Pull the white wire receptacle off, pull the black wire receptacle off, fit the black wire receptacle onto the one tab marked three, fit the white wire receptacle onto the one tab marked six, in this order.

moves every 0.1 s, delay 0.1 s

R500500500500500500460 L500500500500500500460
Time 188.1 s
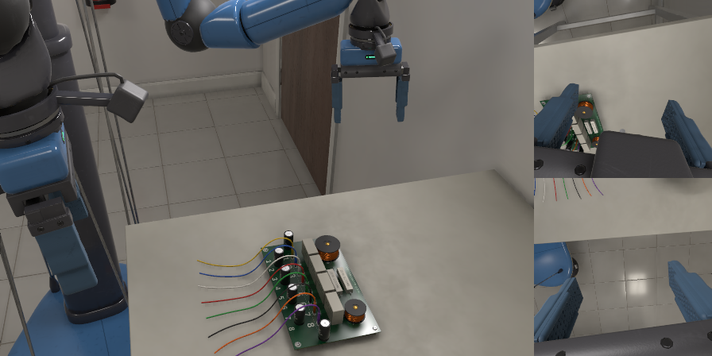C536 R455589344512599499534495406094e395556399 L544616453507599491599492490094e468585482

R502504503501498499460 L499500498500501499460
R505510507502495496460 L497501496500503499460
R509517512504491493460 L495504491500507497460
R512522516506488491473 L493506485500510495460
R513524519507487489500 L490507481500513494460
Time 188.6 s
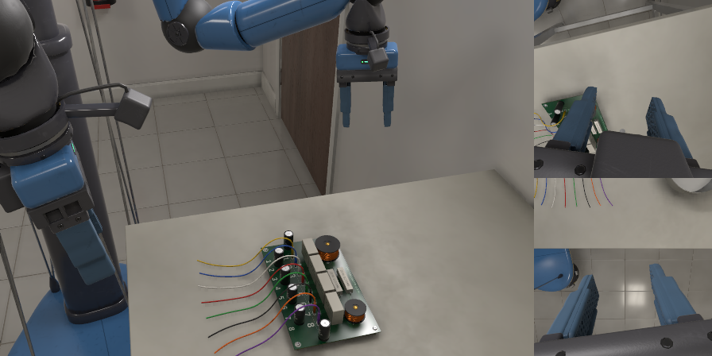C536 R459596349520598506545496411054e393558401 L542618449511599490597488481052e464585482

R513524521507487488500 L488508479500515493460
R513524522506488487500 L488509477500516493473
R513522523506489486500 L488509477500516493500
R513521524507490486500 L489509477499516493500
R513519524507491485500 L489509477499516492500
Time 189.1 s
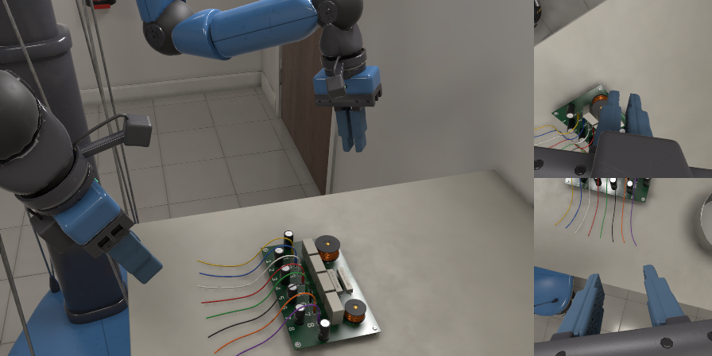C536 R466609361540588525563493423045e388564404 L535623437520597486585475453010e456587483

R512517523506492484500 L488510476499517492500
R511516523506494483500 L488509476500517493500
R510515522506496482500 L486510476501516494500
R509514521505497482500 L485511475501517496500
R508513519505499482500 L485513474503517499500
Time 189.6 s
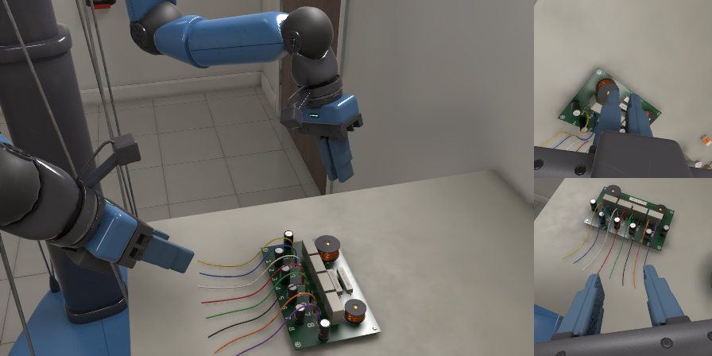C536 R472618374562568539567480428045e382571409 L528629423526594479562467429010e451587485

R506512517505501482500 L484514474505516502500
R504512513504504482500 L484515476507515504500
R503512511504506483500 L484515478509514506500
R500512508504508484500 L485514479509514507500
R497513504503510485500 L485514480509513508500
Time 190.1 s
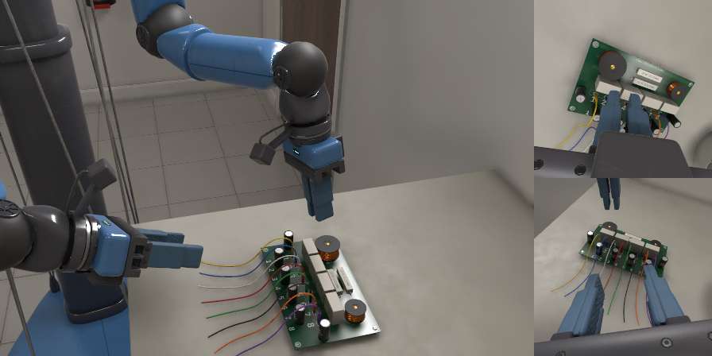C536 R475624381583541537552466421045e375577416 L519637410513598487541483410010e457586476

R495513501503510487500 L486513482509512508500
R495511500502509491500 L487511484508511507500
R496507499501507495500 L490508487506508505500
L494506491504506503500
L497503496502503502500
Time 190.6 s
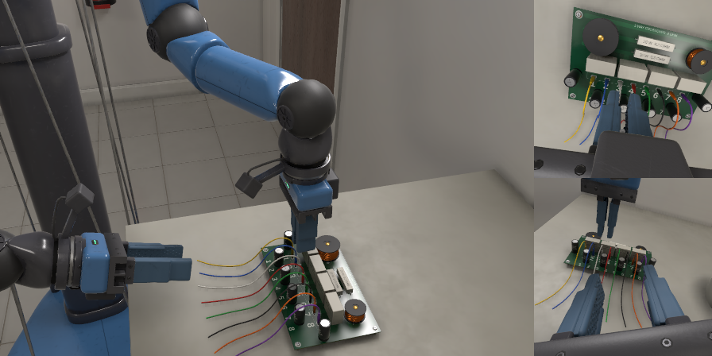C536 R473629381593527526535462414045e370580420 L513643402501600499524499403010e464583466

L499501500501501501500
L500499500
hold
hold
L500503501
L499508503
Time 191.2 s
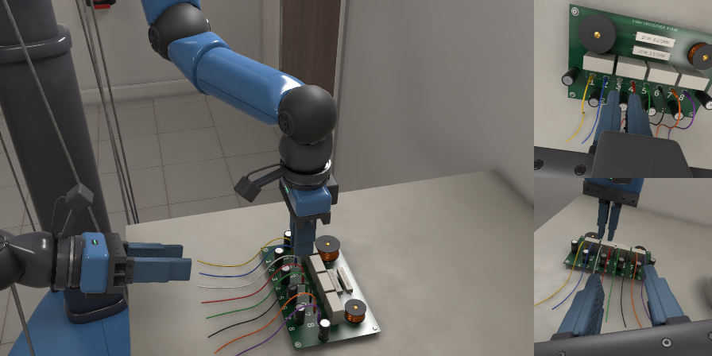C536 R473629381593527526535462414045e370580420 L513644402500600500524500403010e464582465

L499515504
L500521502
L500521501
L500517500
L500512500
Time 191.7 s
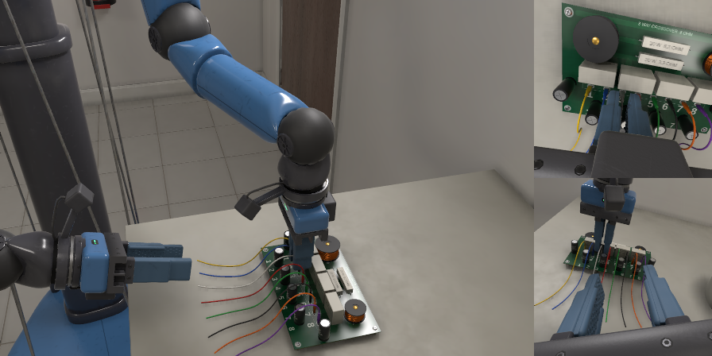C536 R473629381593527526535462414045e370580420 L513654403500600500524500403010e464582465

L500510500
L500507500
hold
hold
L499500501500500500490
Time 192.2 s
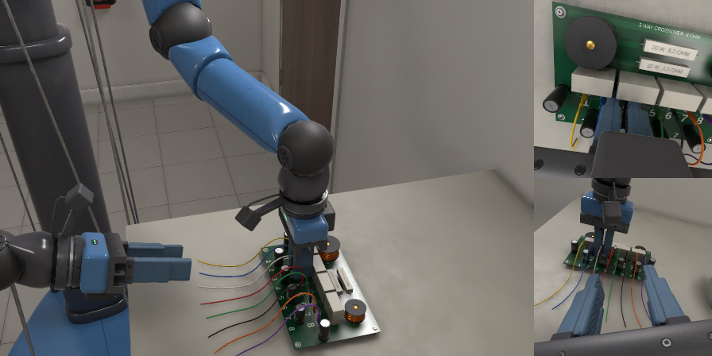C536 R473629381593527526535462414045e370580420 L513657403500600500524500403010e465582465

hold
L500500500
hold
L500499500
hold
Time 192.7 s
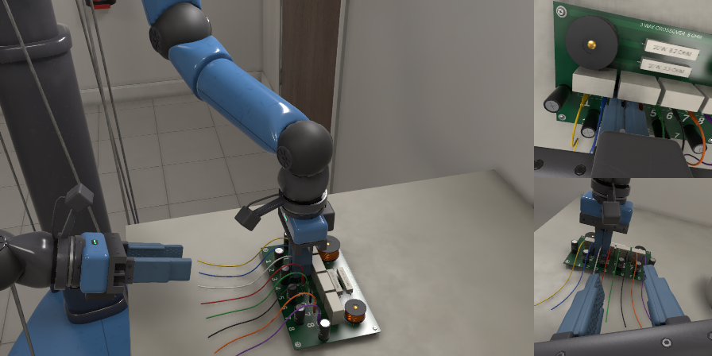C536 R473629381593527526535462414045e370580420 L513657403500600500524500403005e465582465

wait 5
L500498499
hold
hold
L500496500
L500493500
L500490500
L500487500
L500479500
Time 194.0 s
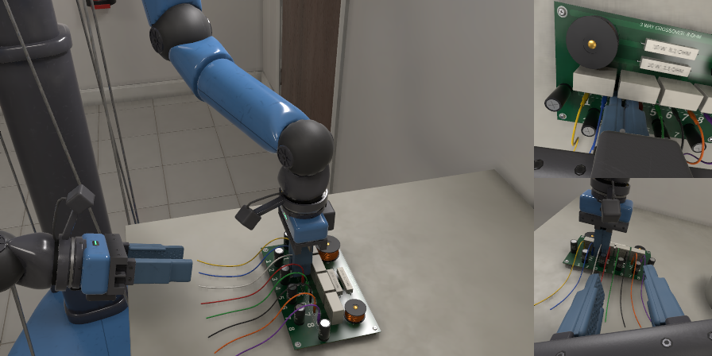C536 R473629380593527526535462414045e370580420 L513656403500600501524501403005e464582465

L500473500
L499469500498500499500
L499464498495500498500
L492462494492500498500
L482465489489499500500
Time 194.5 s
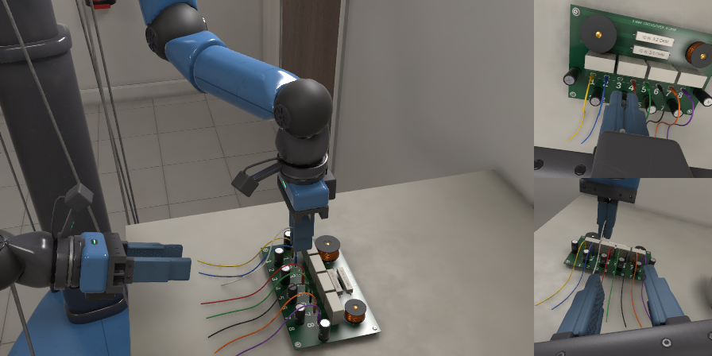C536 R473629381593527526535462414045e370580420 L512638402503600494524494403005e461584469

L469477484487498504500
L460490478486497507500
L458496476485497509500
R501500500 L458496477485498509500
R507502501 L464497480487498508500
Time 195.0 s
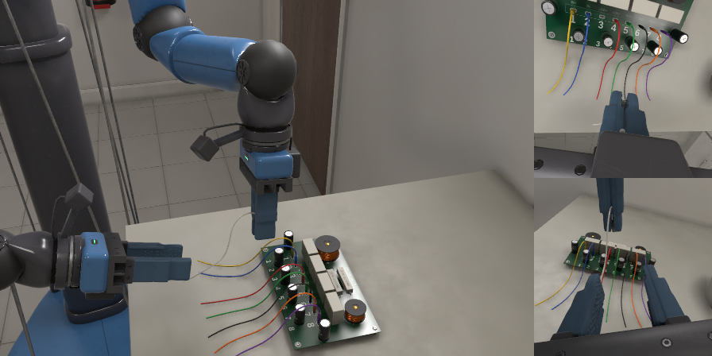C536 R472629381593527526535462414045e370580420 L494629391494595469530472409005e454586476

R513504503 L471498484490498507500
R517505505 L479498489493499505500
R518505505 L487499493495499503500
R516504504
R512503504 L498500499
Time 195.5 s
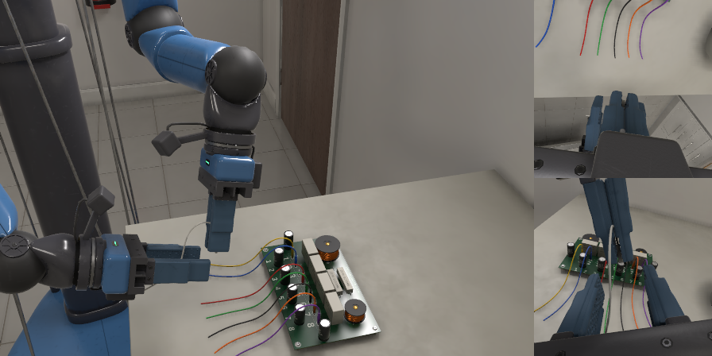C536 R480632383593527526535462414045e378576416 L482628385487589456535462414005e451587480

R506502502
hold
hold
hold
hold
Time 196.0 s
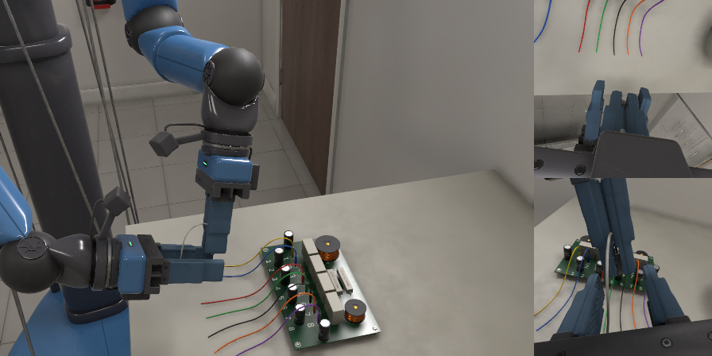C536 R483632383593527526535462414045e379575416 L482628384487589455535462414005e451587480

hold
L501500501
hold
hold
hold
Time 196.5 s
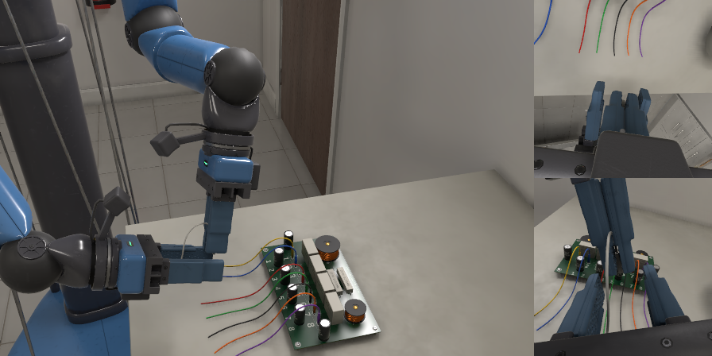C536 R483632383593527526535462414045e379575416 L482628385487589455535462414005e451587480

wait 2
R501498501
R501497501500500500460 L500500500
R500498501500500500460
R500499501500500500460
hold
R500499500500500500461
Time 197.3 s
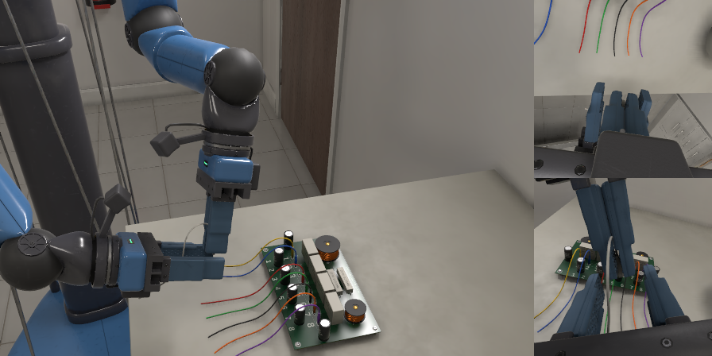C536 R483632384593527526535462414032e379575416 L482628385487589455535462414005e451587480

hold
hold
R500500500
hold
hold
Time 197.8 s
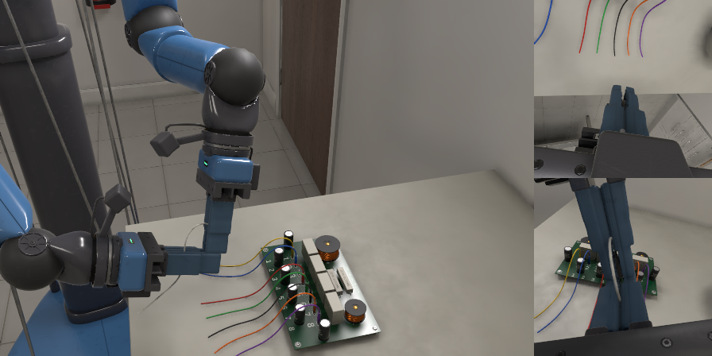C536 R483632383593527526535462414005e379575416 L482628385487589456535462414005e451587480

hold
L500500500500500500510
L500500500500500500508
hold
L500499500
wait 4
L512500506
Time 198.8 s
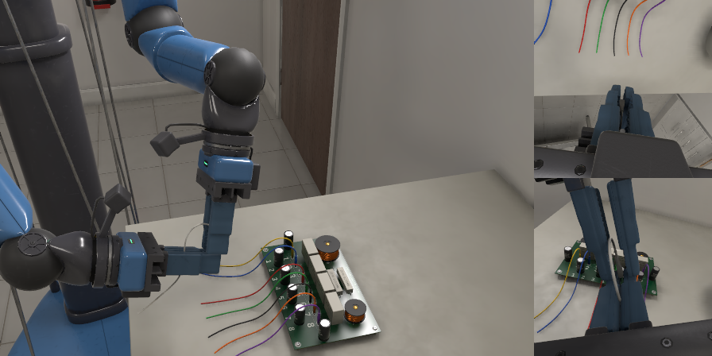C536 R483632384593527526535462414005e379575416 L482628385487589456535462414013e451587480

L524500510
L524502508503501499500
L520506503506502497500
L522510500509502496500
L527512500512502494500
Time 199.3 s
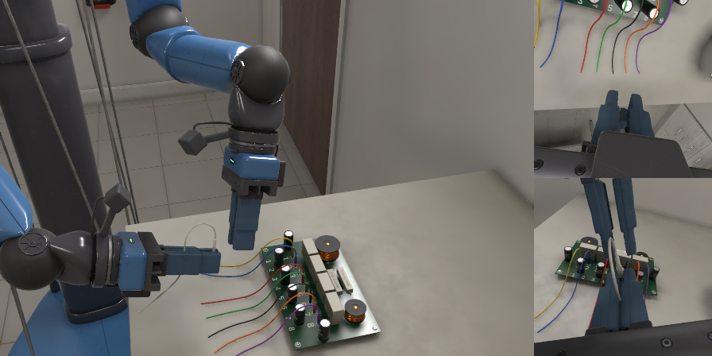C536 R483632384593527526535462414005e379575416 L493630388488591461533466412013e456586475

L531513501514502493500
L532514501514502493497
L533514502514503494500
L531513502514503494500
L525513501512502495500
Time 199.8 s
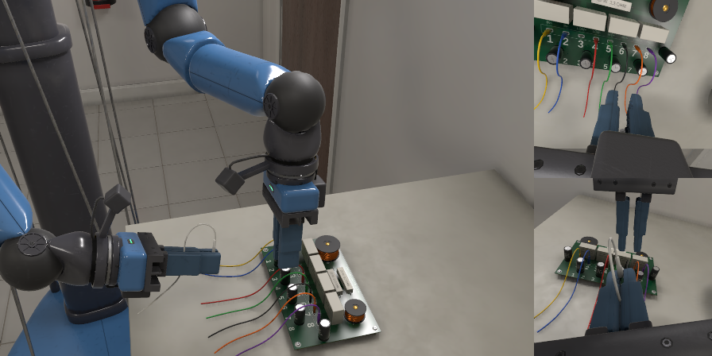C536 R483632383593527526535462414005e379575416 L510638388498599486525487404013e466580460

L517514501510501497500
L508512501506501500500
L502509501503501501500
L499504501502500501500
L499500500
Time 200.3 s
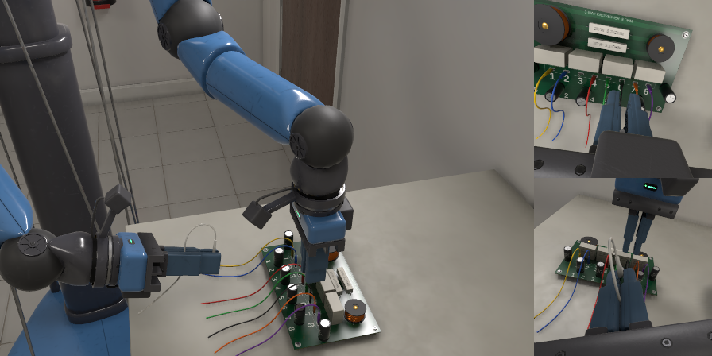C536 R483632383593527526535462414005e379575416 L516644389500600500523500403010e471576453

hold
hold
L500506500
L500512500
L500518500
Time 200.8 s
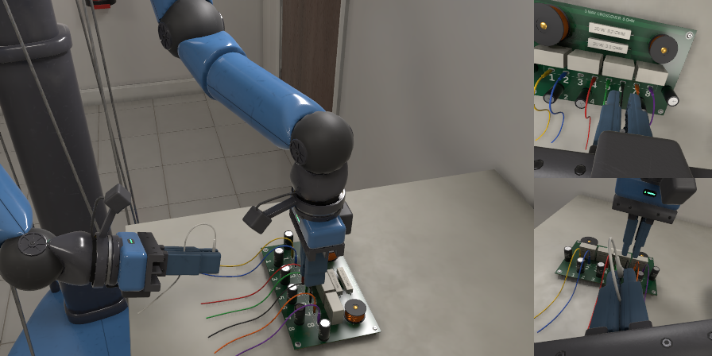C536 R483632384593527526535462414005e379575416 L516647388500600500523501403010e471576453

L500521500
L500518501
L500513501
L500510500
L500509500
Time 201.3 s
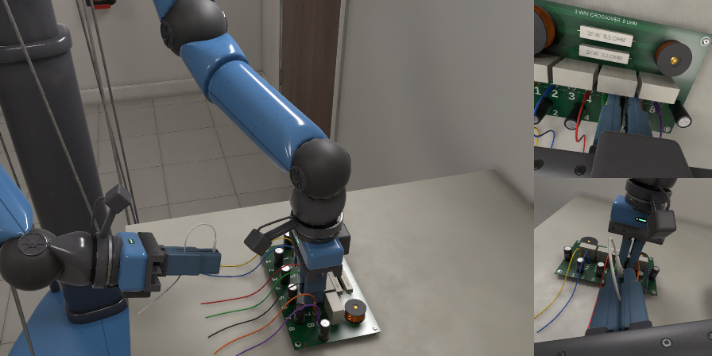C536 R483632383593527526535462414005e379575416 L516656389500600500523501403010e472575451

hold
hold
hold
L499500500500500500490
hold
hold
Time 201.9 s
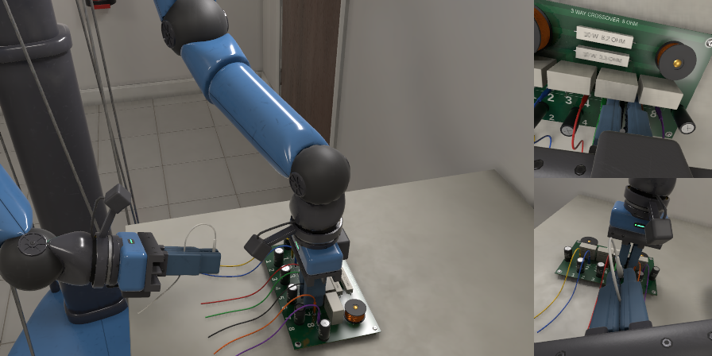C536 R483632384593527526535462414005e379575416 L516657388500600500523500403005e473575451

hold
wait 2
L500497500
L500495500
L500492500
L500488500
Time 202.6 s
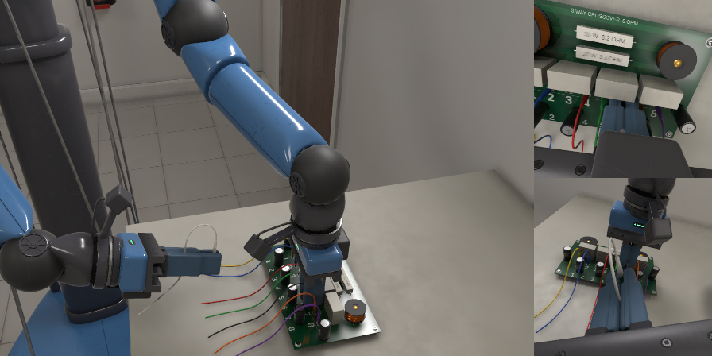C536 R483632383593528526535462414005e379575416 L516657388499600501523501403005e472575451

L500480500
L500472500499500499500
L499470502496500497500
L499471505494500496500
L496479520495500496500
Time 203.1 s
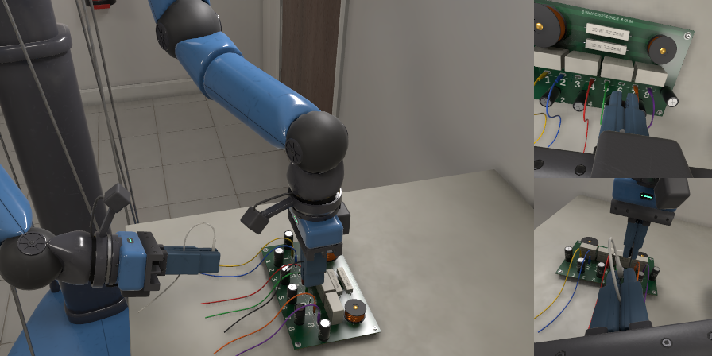C536 R483632384593527526535462414005e379575416 L516643389504600495523494403005e468579457

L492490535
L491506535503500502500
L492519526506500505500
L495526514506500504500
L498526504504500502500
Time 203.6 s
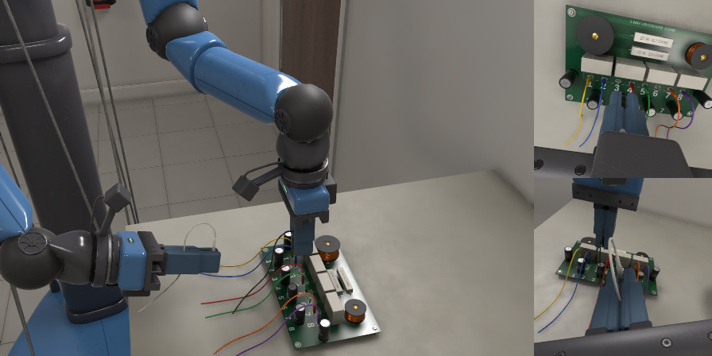C536 R483631384593527526535462414005e379575416 L513647403501600499523498403005e463583467

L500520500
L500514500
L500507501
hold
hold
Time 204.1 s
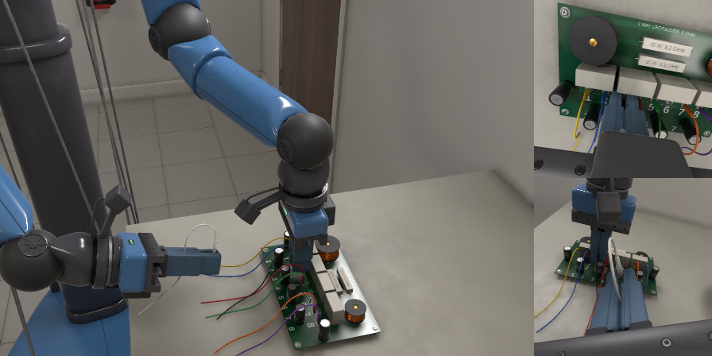C536 R483632383593527526535462414005e379575416 L513654403500600500523500403005e464582465

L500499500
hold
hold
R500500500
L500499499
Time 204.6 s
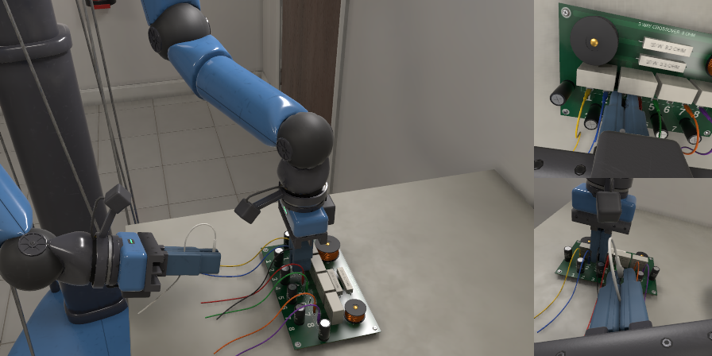C536 R483632383593527526535462414005e379575416 L513654403500600500523500403005e464582465

hold
hold
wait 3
L499502500
L498503500
L498504500
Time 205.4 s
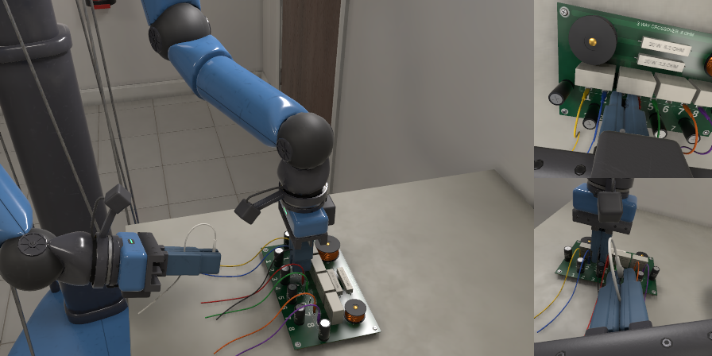C536 R483632384593527526535462414005e379575416 L513654403500600500523500403005e464582465

L499505500
L499504500
L500504500
L500506501
L499506501
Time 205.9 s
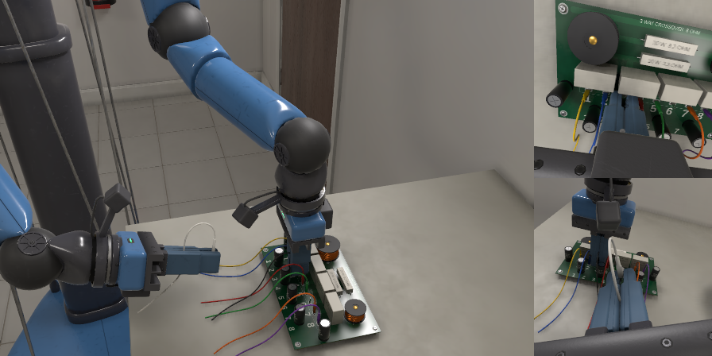C536 R483632384593527526535462414005e379575416 L512656403501600500523500403005e464582465

L499506501
hold
hold
L499507501
L498509502
L498510502
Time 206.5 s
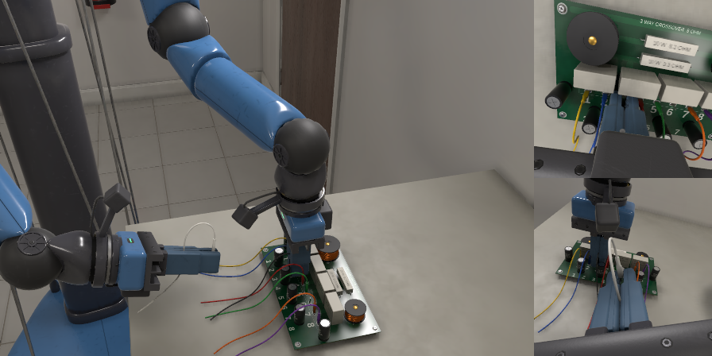C536 R483631384593527526535462414005e379575416 L512656403501600500523499403005e464582465

L498511502
L498511502
L498510502
L498511502
hold
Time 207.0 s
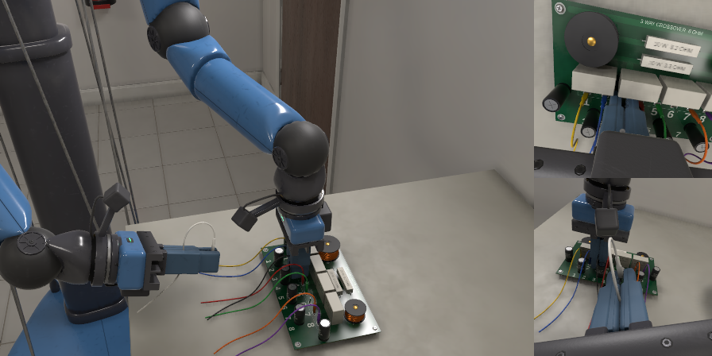C536 R483631384593527526535462414005e379575416 L512657403502600499523499403005e464582465

hold
hold
L499506501
L499501500
L500499500
L500497499
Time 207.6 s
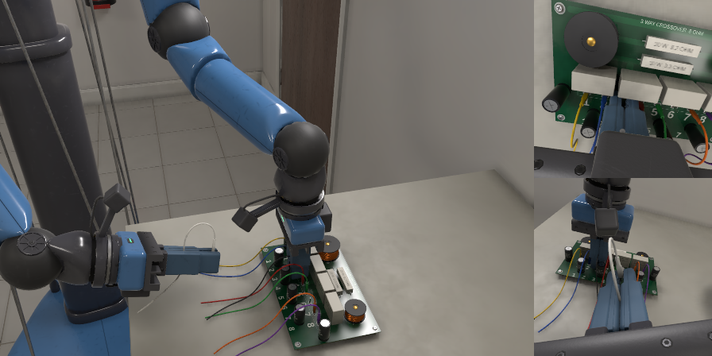C536 R483632384593527526535462414005e379575416 L512658403501600500523500403005e464582465

hold
hold
L500498499
L500499500500500500510
L500499500500500500505
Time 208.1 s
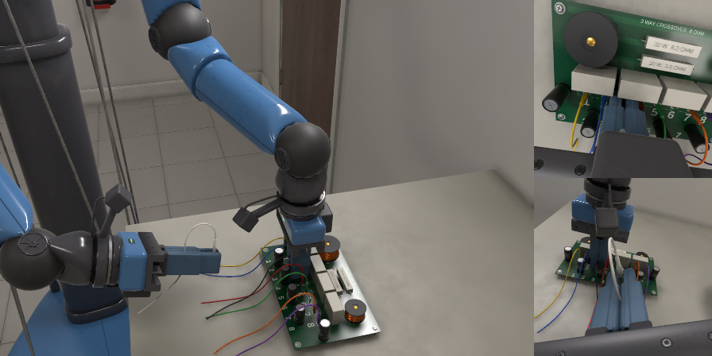C536 R483632384593527526535462414005e379575416 L512658403500600500523500403005e464582465

hold
hold
hold
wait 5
L499500501
hold
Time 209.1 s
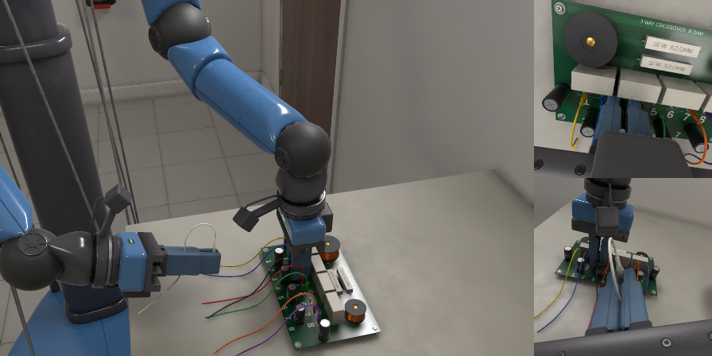C536 R483632384593527526535462414005e379575416 L512657403500600500523500403010e464582465

L499500501
hold
hold
L500494500
L500486500
L500477501
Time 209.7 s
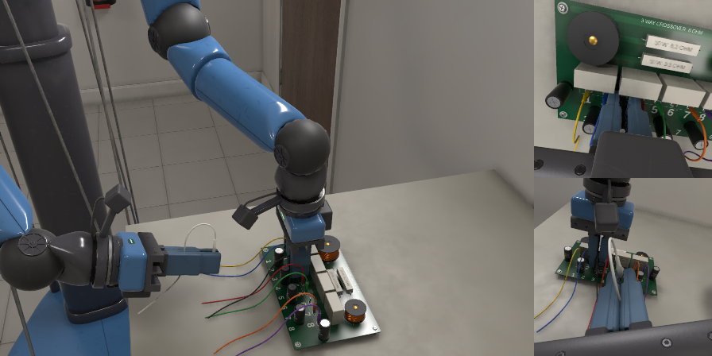C536 R483632384593527526535462414005e379575416 L512655403500600500523500403010e464583466

L499470500499500500500
L498466498495500498500
L495467495491499496504
L485473489488498500500
L476479484486498505500
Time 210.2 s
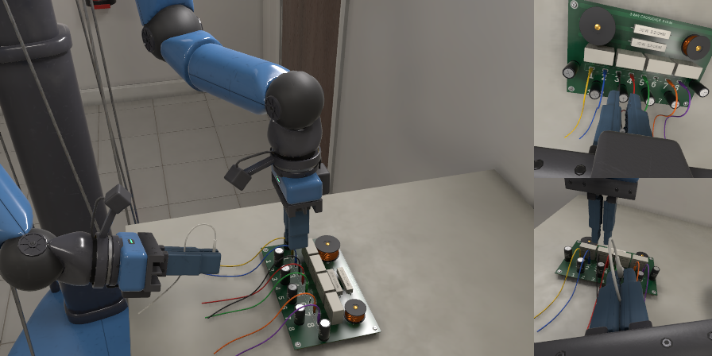C536 R483632384593527526535462414005e379575416 L509638400503599488525487404010e459585471

L471484482485498507500
L470486481485497508500
L471487481486497508500
L472488483487498508500
L477490487490498507500
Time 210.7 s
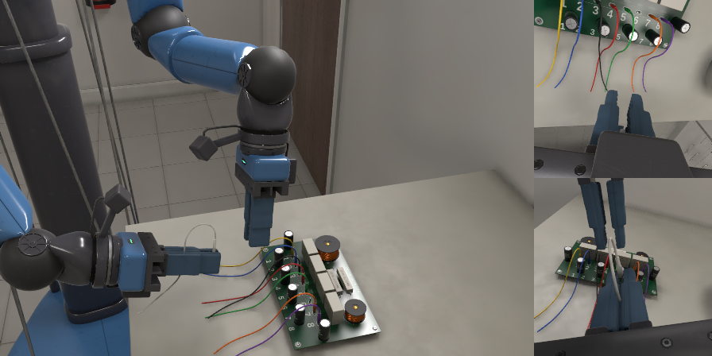C536 R483632384593527526535462414005e379575416 L493630391490592462532467411014e453587478

L482492489492498505500
L483496491
L482499492
L485500493
L489500495
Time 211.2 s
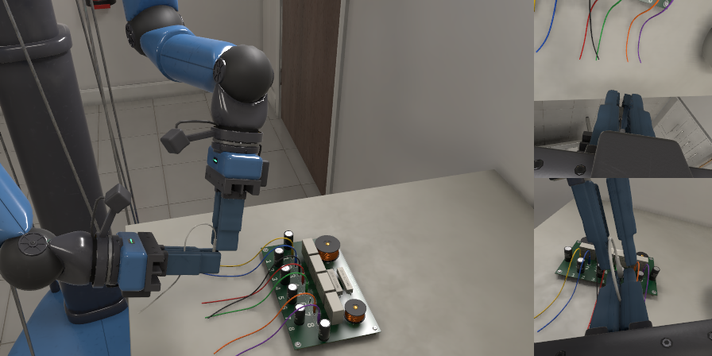C536 R483632384593527526535462414005e379575416 L483628386487589456535462414014e451587480

L494500498
hold
hold
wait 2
L500500500500500500486
hold
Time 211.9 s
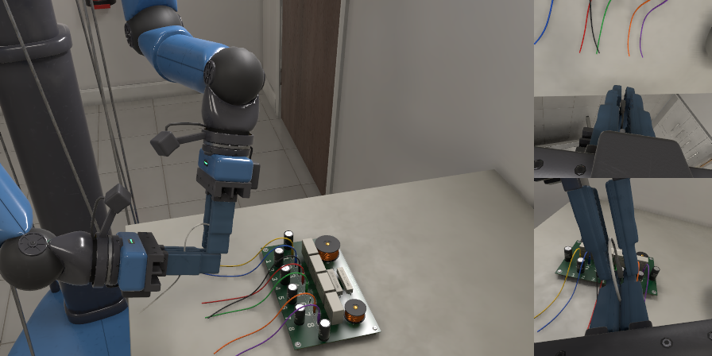C536 R483632384593527526535462414005e379575416 L482628385487589456535462414014e451587480

hold
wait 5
R500500500500500500525
hold
hold
hold
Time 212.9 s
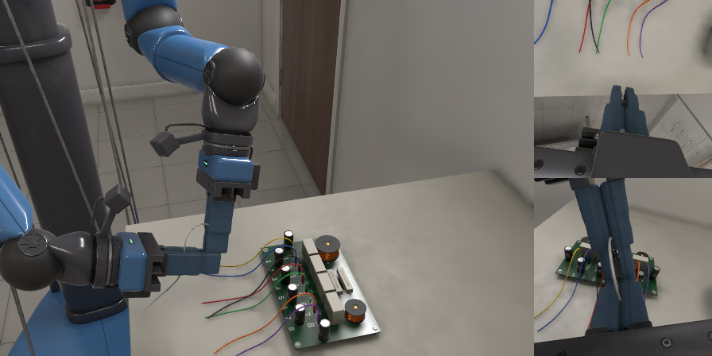C536 R483632384593527526535462414005e379575416 L482628385487589455535462414005e451587480

hold
hold
hold
hold
hold
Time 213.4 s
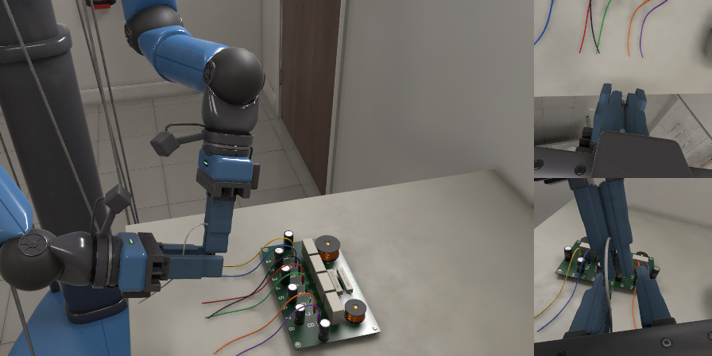C536 R483632384593527526535462414030e379575416 L482628385487589456535462414005e451587480

hold
R495498499 L507500503
R489497497 L515502505
R482496495 L523505505504501498500
R477495493 L530508504509502495500
